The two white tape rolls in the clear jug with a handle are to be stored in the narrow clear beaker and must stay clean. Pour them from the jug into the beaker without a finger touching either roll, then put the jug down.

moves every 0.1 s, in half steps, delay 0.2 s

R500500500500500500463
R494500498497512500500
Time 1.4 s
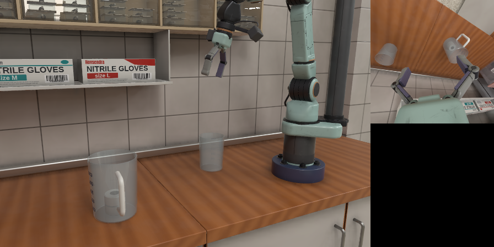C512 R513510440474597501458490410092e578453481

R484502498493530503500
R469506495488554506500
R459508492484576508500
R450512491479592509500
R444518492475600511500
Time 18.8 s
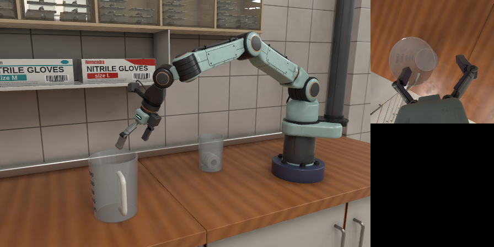C512 R463550438455586523551503586092e537491459

R517440490
hold
hold
hold
hold
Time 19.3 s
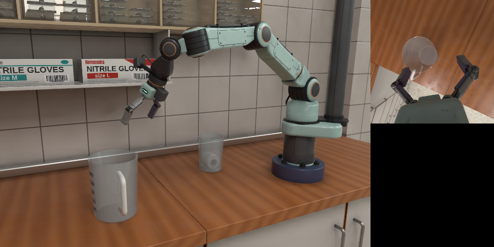C512 R467537436455586523551503586092e543485457

hold
hold
hold
hold
hold
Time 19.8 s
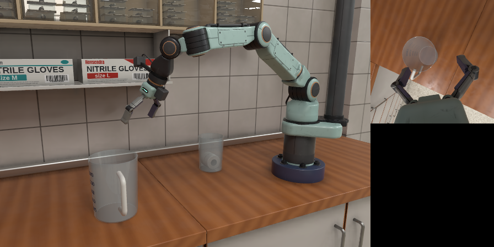C512 R467537436455586523551503586092e543485457

hold
hold
hold
hold
hold
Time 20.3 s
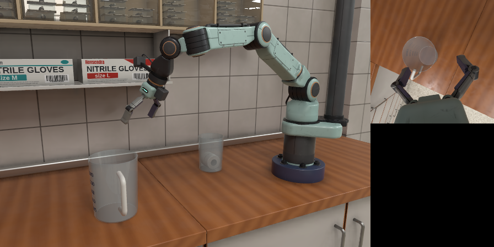C512 R467537436455586523551503586092e543485457

done
